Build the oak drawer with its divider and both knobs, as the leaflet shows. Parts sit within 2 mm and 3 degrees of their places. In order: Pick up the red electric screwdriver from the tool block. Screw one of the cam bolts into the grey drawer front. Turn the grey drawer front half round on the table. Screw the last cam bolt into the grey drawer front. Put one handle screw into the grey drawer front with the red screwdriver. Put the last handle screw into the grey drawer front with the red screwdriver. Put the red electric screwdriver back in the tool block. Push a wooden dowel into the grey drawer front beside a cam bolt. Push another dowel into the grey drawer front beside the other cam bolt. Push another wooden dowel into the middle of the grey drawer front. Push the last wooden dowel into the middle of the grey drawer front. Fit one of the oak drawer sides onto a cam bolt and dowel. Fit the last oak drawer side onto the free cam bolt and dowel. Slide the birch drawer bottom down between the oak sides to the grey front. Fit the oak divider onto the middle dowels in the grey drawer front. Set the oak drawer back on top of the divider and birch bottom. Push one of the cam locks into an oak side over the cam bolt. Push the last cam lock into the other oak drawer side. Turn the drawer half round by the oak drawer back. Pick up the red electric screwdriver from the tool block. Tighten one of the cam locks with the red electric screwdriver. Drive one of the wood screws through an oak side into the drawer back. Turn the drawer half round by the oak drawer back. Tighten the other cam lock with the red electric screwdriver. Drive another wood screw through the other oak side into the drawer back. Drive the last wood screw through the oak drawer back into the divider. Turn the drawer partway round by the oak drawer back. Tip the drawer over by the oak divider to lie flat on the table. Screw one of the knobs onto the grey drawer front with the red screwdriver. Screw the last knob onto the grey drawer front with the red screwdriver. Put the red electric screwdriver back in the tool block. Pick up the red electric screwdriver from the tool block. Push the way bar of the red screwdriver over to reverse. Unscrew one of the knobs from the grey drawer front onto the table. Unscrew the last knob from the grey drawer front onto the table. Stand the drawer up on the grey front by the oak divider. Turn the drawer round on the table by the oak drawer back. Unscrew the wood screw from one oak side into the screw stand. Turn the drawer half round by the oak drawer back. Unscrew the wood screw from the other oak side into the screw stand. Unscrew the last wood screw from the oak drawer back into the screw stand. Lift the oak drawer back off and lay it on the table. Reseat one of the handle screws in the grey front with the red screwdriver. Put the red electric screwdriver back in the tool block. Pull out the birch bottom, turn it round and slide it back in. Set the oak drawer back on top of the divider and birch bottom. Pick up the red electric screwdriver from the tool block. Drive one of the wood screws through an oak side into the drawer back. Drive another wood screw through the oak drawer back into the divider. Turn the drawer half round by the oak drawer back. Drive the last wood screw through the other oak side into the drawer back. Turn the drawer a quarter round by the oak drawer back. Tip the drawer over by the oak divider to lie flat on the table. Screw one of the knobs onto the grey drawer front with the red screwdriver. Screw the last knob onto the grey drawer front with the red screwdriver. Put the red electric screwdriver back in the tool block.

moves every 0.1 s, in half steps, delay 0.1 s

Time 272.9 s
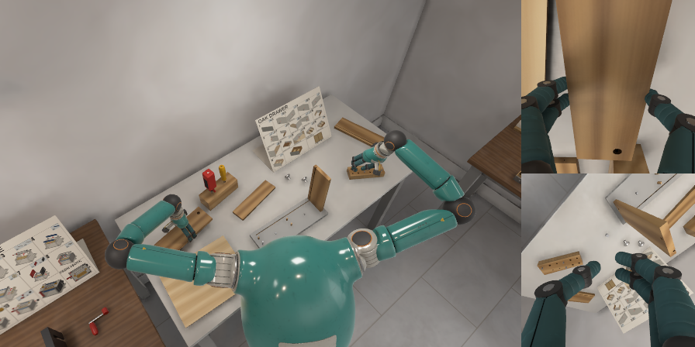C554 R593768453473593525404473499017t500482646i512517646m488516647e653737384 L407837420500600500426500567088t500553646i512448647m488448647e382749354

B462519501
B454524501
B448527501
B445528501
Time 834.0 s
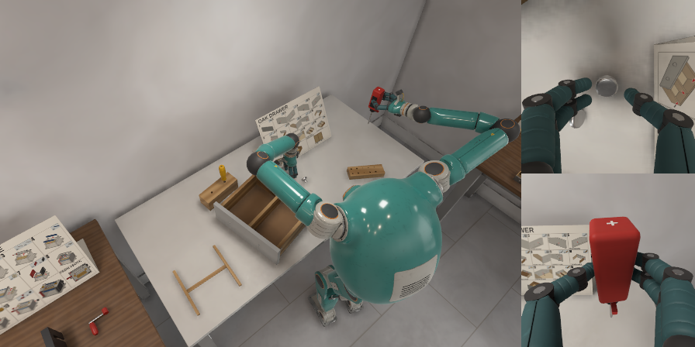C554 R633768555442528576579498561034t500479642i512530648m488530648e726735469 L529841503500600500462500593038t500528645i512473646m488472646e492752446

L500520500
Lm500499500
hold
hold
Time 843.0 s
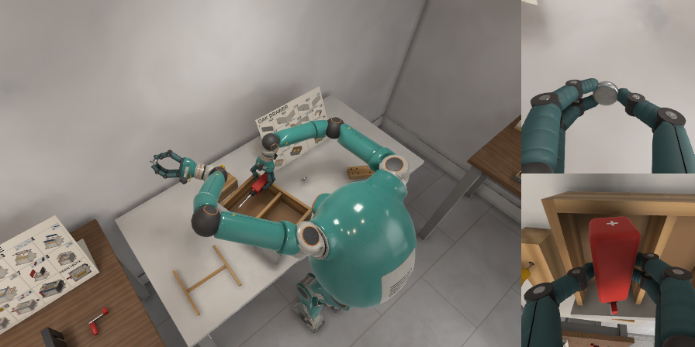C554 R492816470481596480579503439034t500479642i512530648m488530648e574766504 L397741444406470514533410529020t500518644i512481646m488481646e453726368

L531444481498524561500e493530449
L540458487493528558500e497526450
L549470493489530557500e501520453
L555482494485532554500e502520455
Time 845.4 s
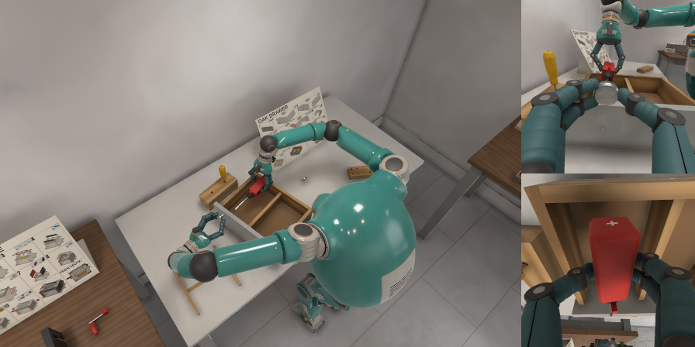C554 R491817468481595477578500437034t500479642i512530648m488530648e573767503 L450806418563502578578500437020t500519644i512481646m488482645e450749345

L502606500
L500580500
L500554500
L500524500
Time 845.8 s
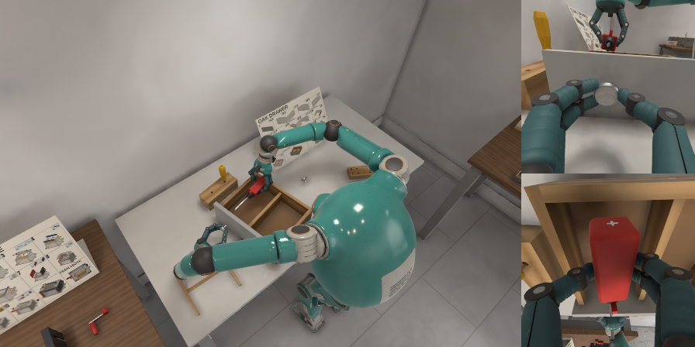C554 R491817468481595477578500437034t500479642i512530648m488530648e573767503 L450832417563501578578500437020t500519644i512481646m488482645e447766356

hold
hold
hold
L500500500
R500502500
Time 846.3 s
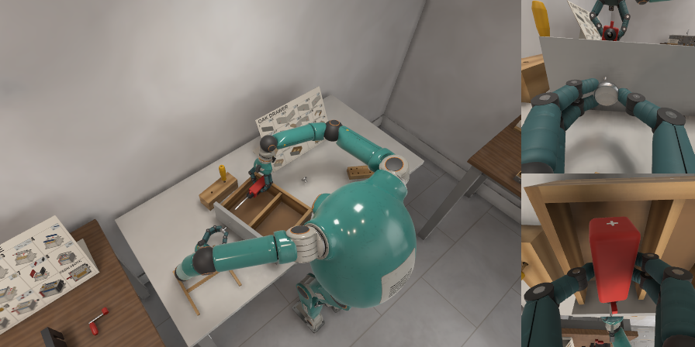C554 R491817468481595477578501437034t500479642i512530648m488530648e573767503 L450835417563502578578500437020t500519644i512481646m488482645e448769357

R502506500
R502518500
R501532502500500502500
R500542502
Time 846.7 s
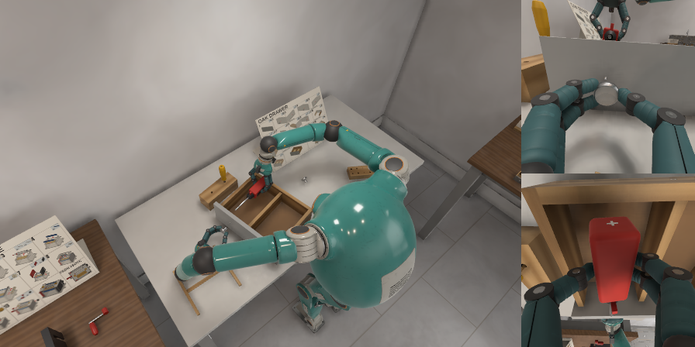C554 R491819468481595477578500437034t500479642i512530648m488530648e573768503 L450835417563502578578500437020t500519644i512481646m488482645e447769357

R501546504
R501546504500500502500
R500544502
R500536500498498501500
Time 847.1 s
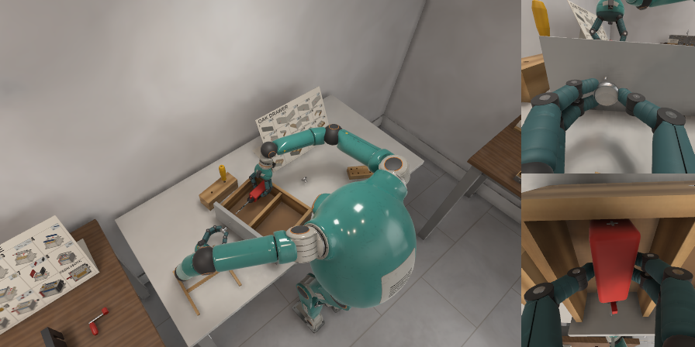C554 R491829469480595477578501437034t500479642i512530648m488530648e574774503 L450835418563502578578500437020t500519644i512481646m488482645e447769357

R501524502
R501512502
hold
hold
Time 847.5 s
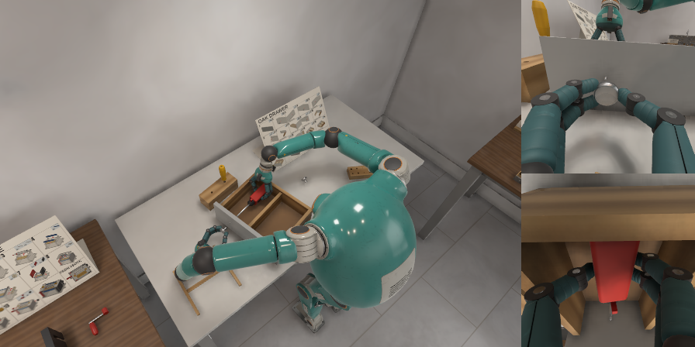C554 R491835469479595476578501438034t500479642i512530648m488530648e575777503 L450835418563502578578500437020t500519644i512481646m488482645e447769357

hold
R497498497
R495496495
R495496495
hold
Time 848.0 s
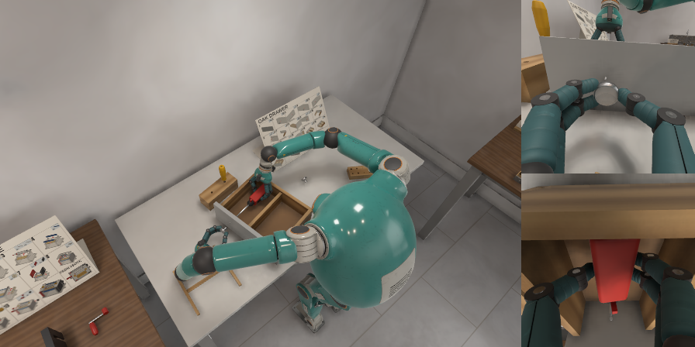C554 R490835469479595476578501438034t500479642i512530648m488530648e574777502 L450835418563502578578500437020t500519644i512481646m488482645e447769357

hold
hold
R501498502
hold
R501500502
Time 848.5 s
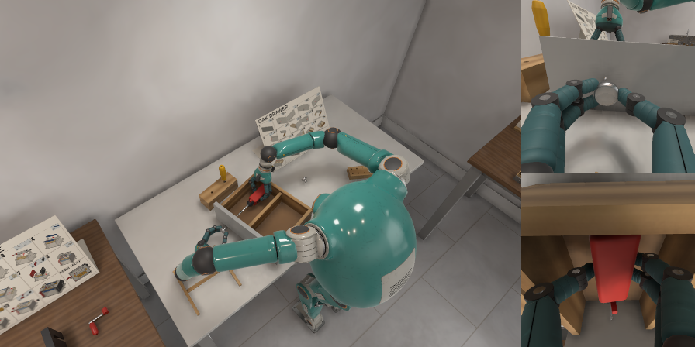C554 R490835469479595476578501438034t500479642i512530648m488530648e574777502 L450835418563502578578500437020t500519644i512481646m488482645e447769357

hold
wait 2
R500498498
R499498498
R497498495
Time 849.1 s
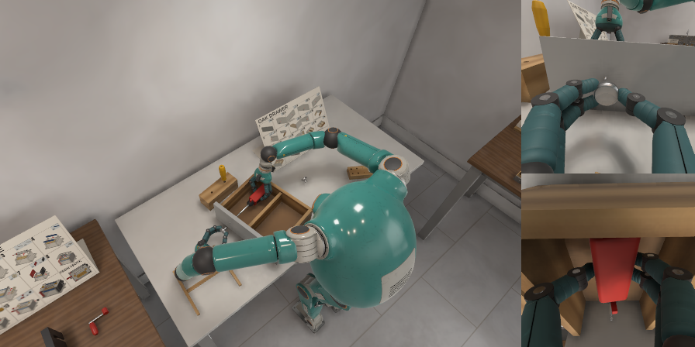C554 R490835469479595476578501438034t500479642i512530648m488530648e574778502 L450835418563502578578500437020t500519644i512481646m488482645e447769357

R495496495
R495496495
R495498495
R495498495
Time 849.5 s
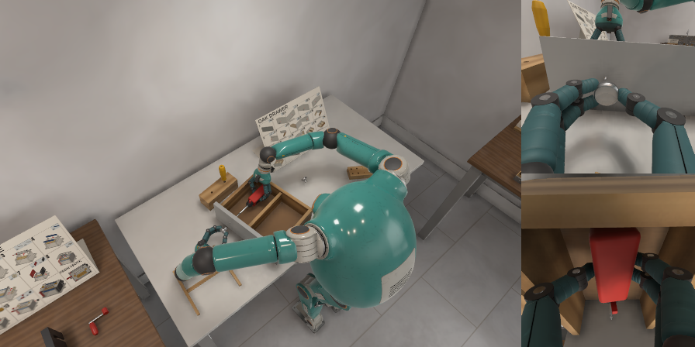C554 R489835468479595476578501438034t500479642i512530648m488530648e573777501 L450835418563502578578500437020t500519644i512481646m488482645e447769357

R496498493
R496496493
R495498495
R495498495
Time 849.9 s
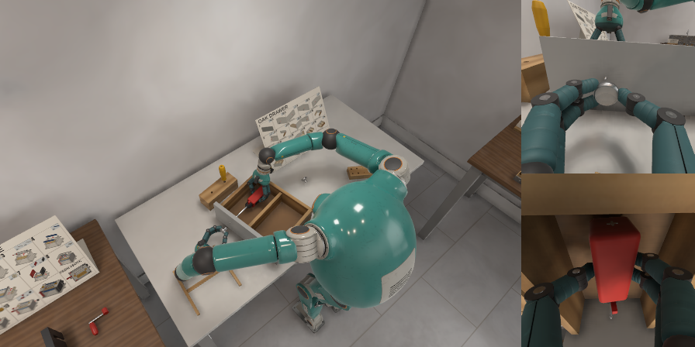C554 R488835466479595476578501438034t500479642i512530648m488530648e572777500 L450835418563502578578500437020t500519644i512481646m488482645e447769357

R495498495
R500498500
hold
hold
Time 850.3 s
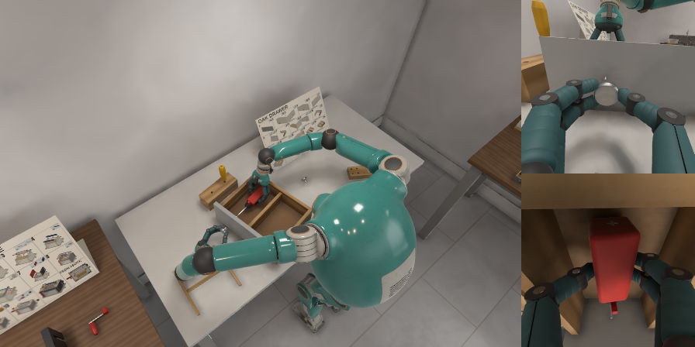C554 R487835466479595476578501438034t500479642i512530648m488530648e571777500 L450835418563502578578500437020t500519644i512481646m488482645e447769357

hold
hold
hold
hold
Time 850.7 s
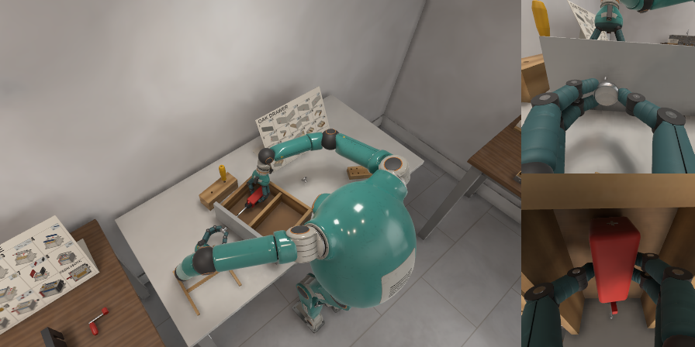C554 R488835466479595476578501438034t500479642i512530648m488530648e571777500 L450835418563502578578500437020t500519644i512481646m488482645e447769357

L504500507
L507500512498500501500
L508498516
L507498514
